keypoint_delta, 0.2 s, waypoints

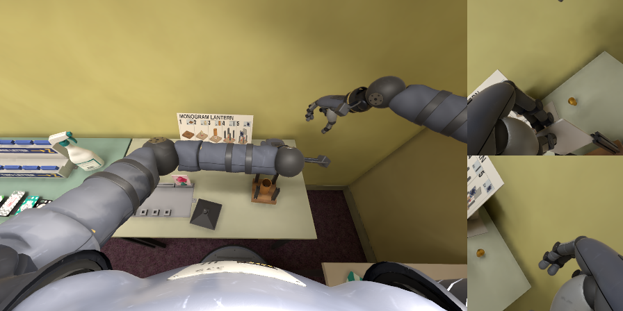R 299 465 444, 0 100 0, -47 0 88, 55, tips 15 12 124, 24 82 126, 7 82 125, -10 40 66, -21 39 59. L 140 543 338, -4 100 9, -3 9 -100, 0, tips 15 -40 124, 23 -51 125, 6 -53 125, -10 -43 56, -22 -42 51. Base. Camera 756, 0 84 55, 100 0 0

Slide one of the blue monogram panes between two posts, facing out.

R500500500502500496498500504t500500500i500500500m500500500r500500500l499500499 L500522500t503487495i498508496m500505497r500501500l500500500 B500500500
